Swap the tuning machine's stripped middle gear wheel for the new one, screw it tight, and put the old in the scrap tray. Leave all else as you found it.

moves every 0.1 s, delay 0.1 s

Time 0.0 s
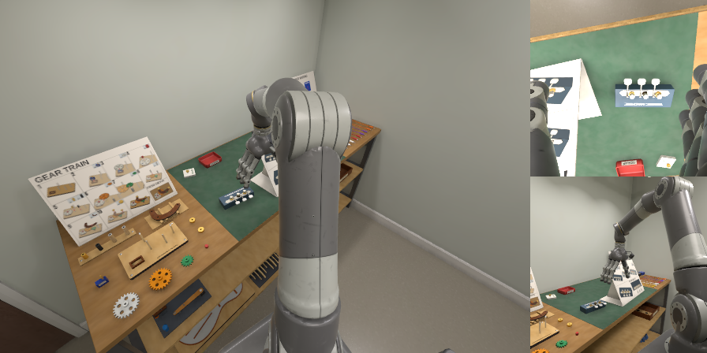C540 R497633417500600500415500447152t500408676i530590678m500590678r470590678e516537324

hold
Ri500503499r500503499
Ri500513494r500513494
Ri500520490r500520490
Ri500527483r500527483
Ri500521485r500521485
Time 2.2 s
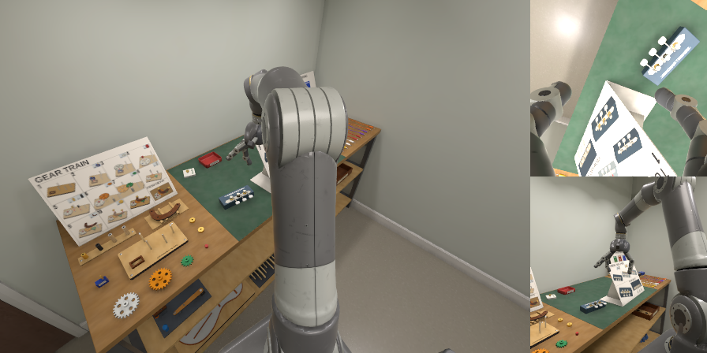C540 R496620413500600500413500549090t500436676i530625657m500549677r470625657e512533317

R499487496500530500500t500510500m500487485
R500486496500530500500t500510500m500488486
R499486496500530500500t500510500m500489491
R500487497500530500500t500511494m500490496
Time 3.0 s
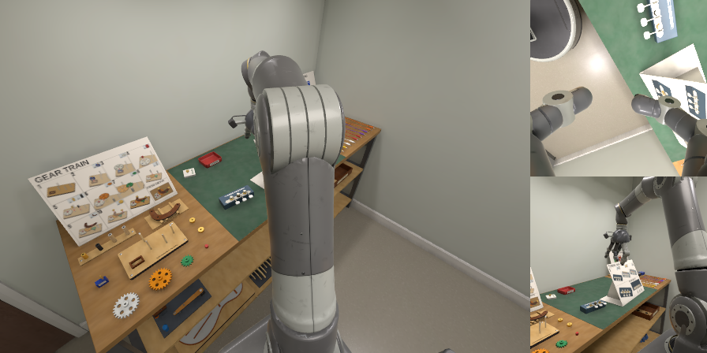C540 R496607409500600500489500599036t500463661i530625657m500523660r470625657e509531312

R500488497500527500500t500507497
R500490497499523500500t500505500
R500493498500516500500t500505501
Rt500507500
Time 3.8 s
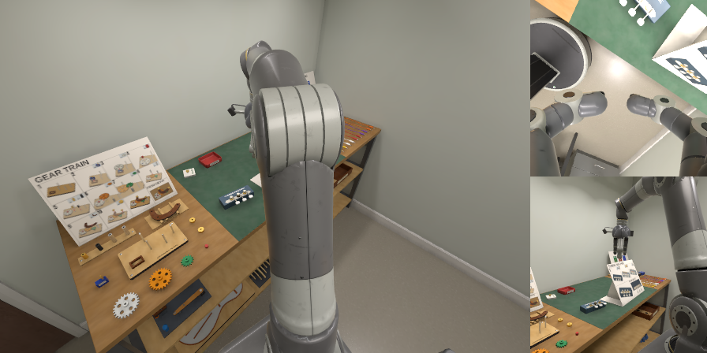C540 R495603408500600500525500597019t500476658i530625657m500519660r470625657e509531310

Rt500503498i500498502m500495497r500498502 B500500486
Rt500506497i500493506m500489495r500493506 B500500472
R502500500t500501500i500501500m500501501r500501500 B500500459
B500500447
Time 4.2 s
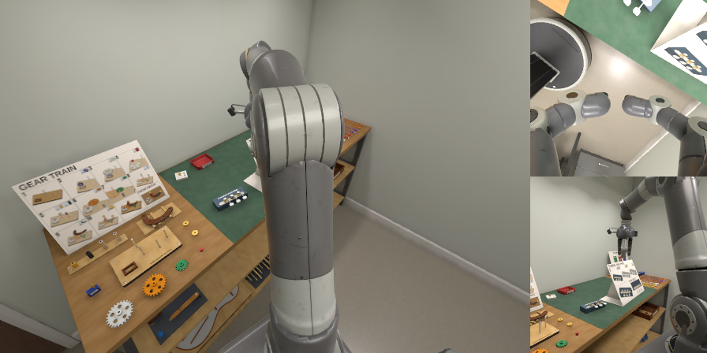C540 R496603408500600500524500597008t500480656i530621660m500512657r470621660e509530310

B500500438
R501500501 B500500432
B500500429
B500500428
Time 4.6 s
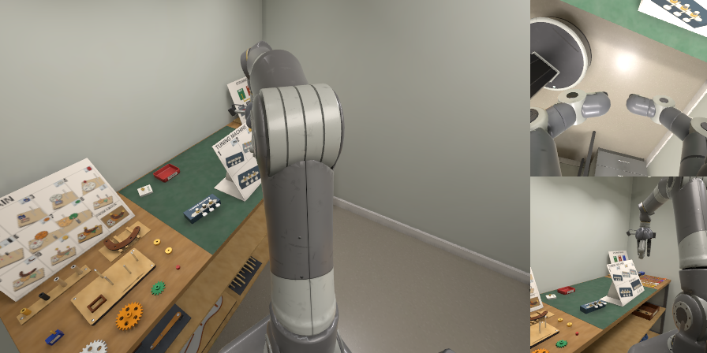C540 R496603408500600500524500597016t500479657i530624657m500518660r470624657e509531310

R500499499 B500500429
B500500434
B500500442
B500500452
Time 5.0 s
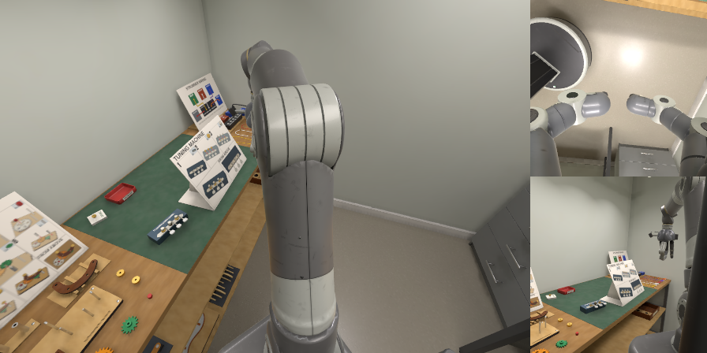C540 R496603408500600500525500597016t500479657i530625657m500518660r470625657e509530310

R499500500 B500500463
B500500476
B501500490
R498500499 B507500498
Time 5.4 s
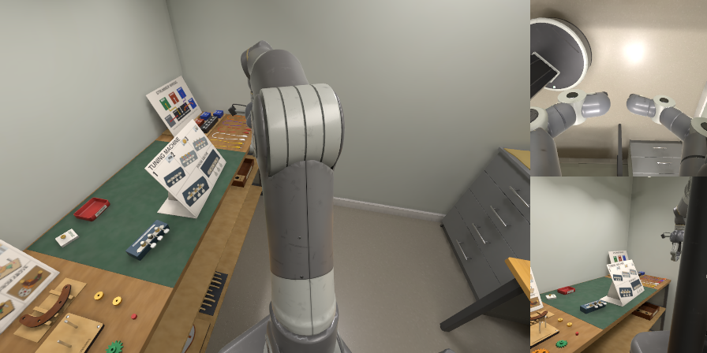C540 R496603408500600500525500597016t500479657i530625657m500518660r470625657e508531310

B519500501
B533500501
B545500501
B553500501
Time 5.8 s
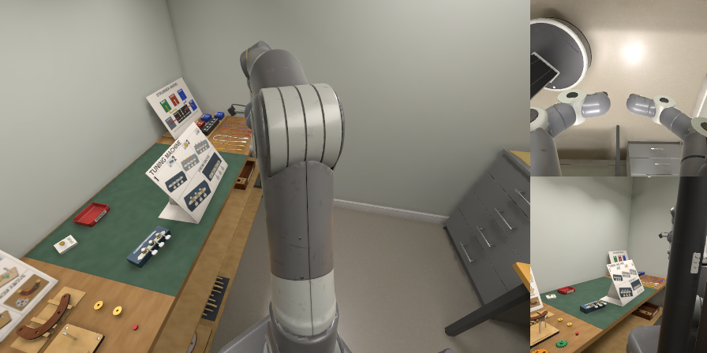C540 R495603408500600500524500597016t500479657i530625657m500518660r470625657e508530310

B557500501
B557500500
B552500500
B543500500
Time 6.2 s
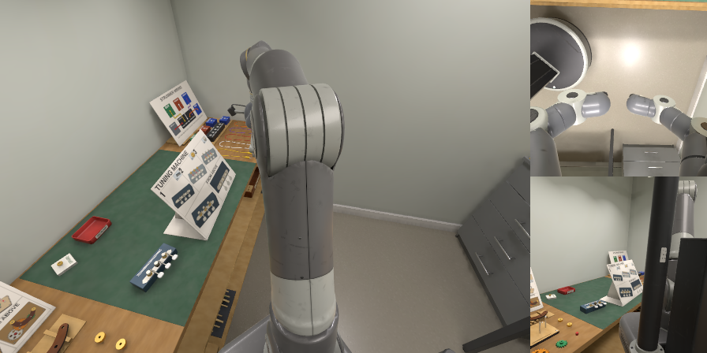C540 R496603408500600500524500597016t500479657i530625657m500519660r470625657e509530310

B532500500
B519500500
B506500503
B500500511
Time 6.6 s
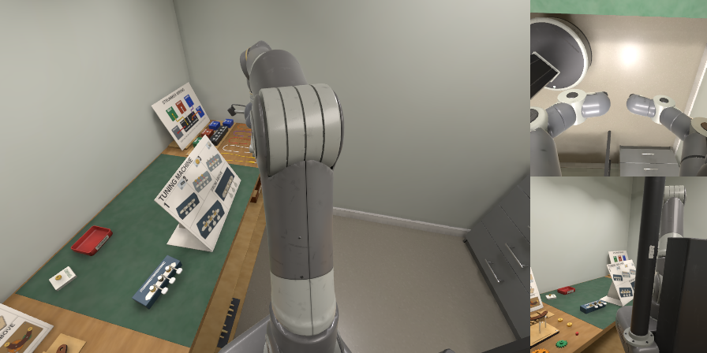C540 R496603408500600500524500597016t500479657i530625657m500519660r470625657e509531310

B499500523
R498500500 B500500536
B500500548
B500500558
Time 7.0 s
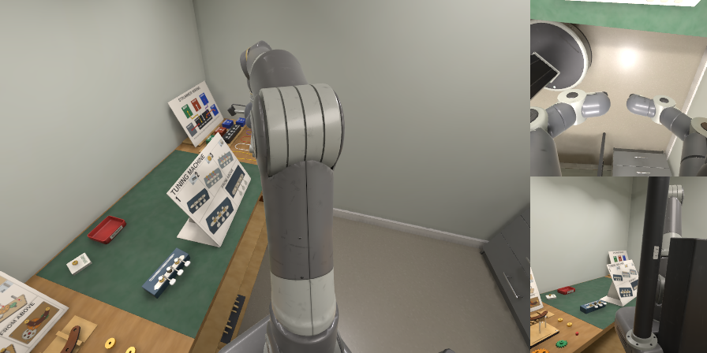C540 R495603408500600500524500597016t500479657i530625657m500519660r470625657e509530310

R499500499 B499500565
B499500570
R499500500 B500500573
B500500573
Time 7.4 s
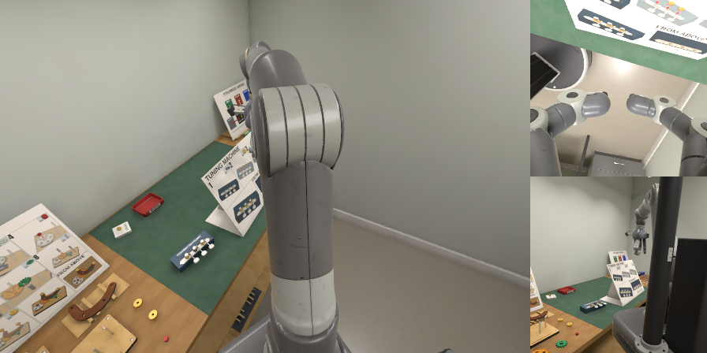C540 R495603408500600500524500597016t500479657i530625657m500519660r470625657e508530310

B500500571
B500500567
B500500560
B500500552
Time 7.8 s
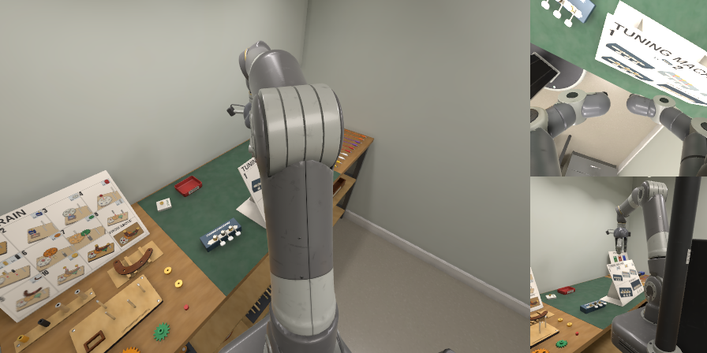C540 R495603408500600500524500597016t500479657i530625657m500519660r470625657e509531310

R501500500 B500500542
B500500530
R502500500 B500500517
hold
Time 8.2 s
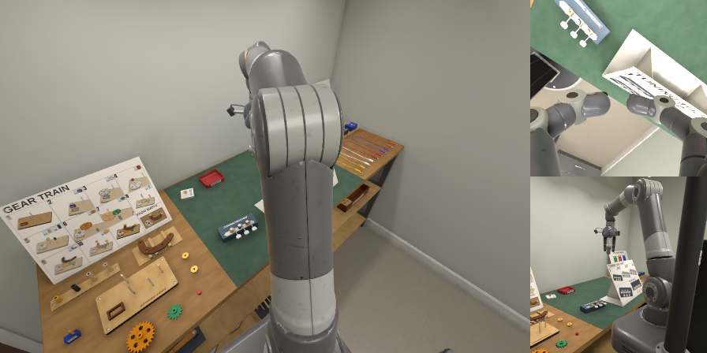C540 R495603408500600500524500597016t500479657i530625657m500519660r470625657e509530310

hold
hold
R500499500
hold
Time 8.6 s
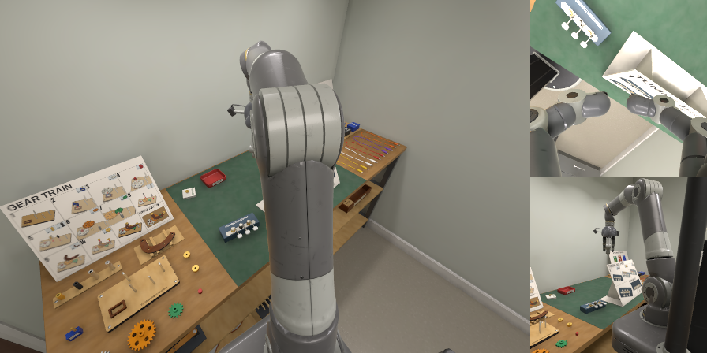C540 R495603408500600500524500597016t500479657i530625657m500519660r470625657e509530310

hold
hold
R491500506
R480501512
R470505518
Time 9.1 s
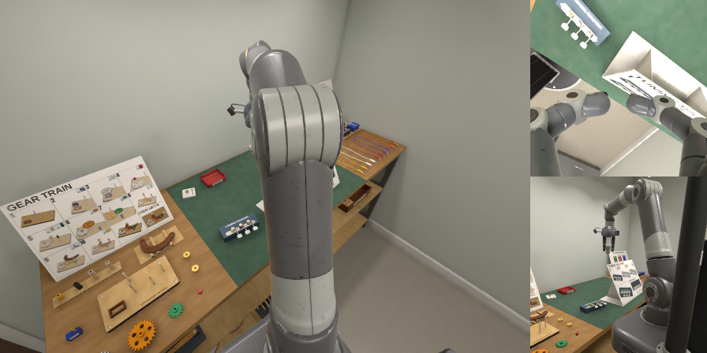C540 R493603410500600500524500597016t500479657i530625657m500519660r470625657e507532313

R464509519500501500500
R460516516500502500500
R460524511501502500500
R464533503501503500500
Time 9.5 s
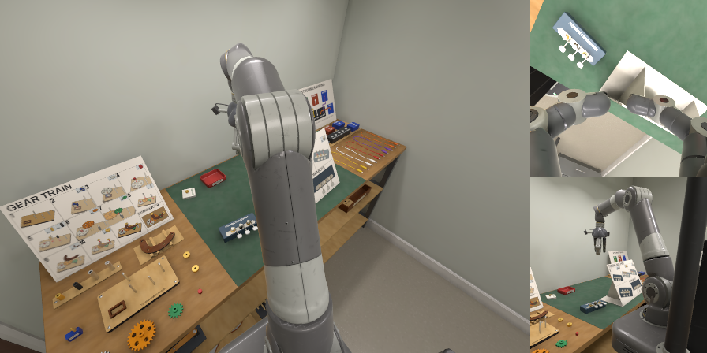C540 R476608417500600500526500596016t500479657i530625657m500519660r470625657e500538322

R470539495500504501500
R477542488500504501500
R482544484501504500500
R486544481501504500500
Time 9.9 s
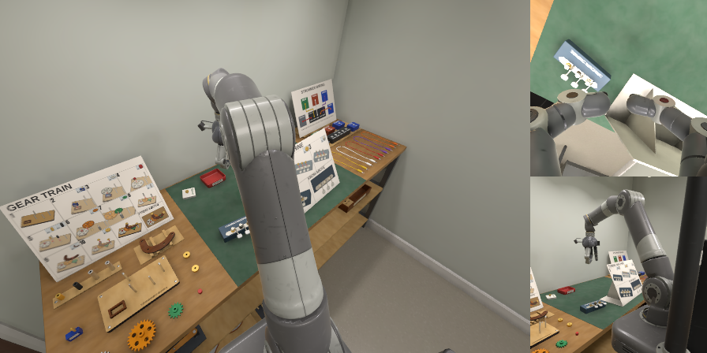C540 R464626414501600499532501595016t500479657i530625657m500519660r470625657e495539323

R488544479501504501500
R490544478501504501500
R494543476500504501500
R501541473500504500500
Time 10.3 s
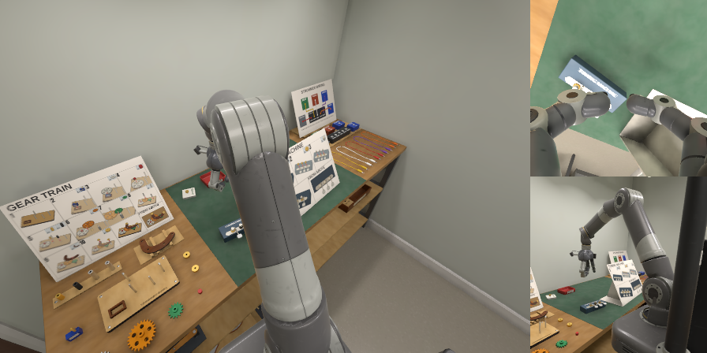C540 R459646405500600500538500593016t500479657i530625657m500519660r470625657e493539321

R509537471500504500500
R522525469
R533514469501501501500
R538507471
